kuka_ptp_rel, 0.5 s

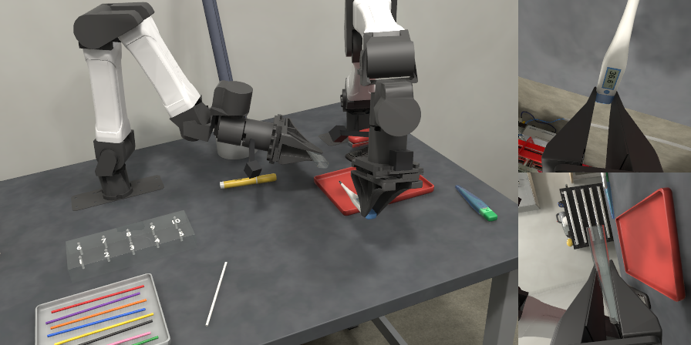R joints 61 7 150 -50 86 -97, 301 74 106, 39 88 -27, -3 -28 -96, 12. L joints 23 44 50 69 86 23, 494 81 91, 24 -18 -95, 3 98 -18, 18. Camera 1161 -301 599, -84 25 -49, 34 94 -9

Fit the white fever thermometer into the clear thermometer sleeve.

R: GRIP(2.3)
L: PTP_REL {A1 0.80, A2 -3.87, A3 2.88, A4 -0.02, A5 -5.24, A6 0.77}
L: GRIP(7.8)
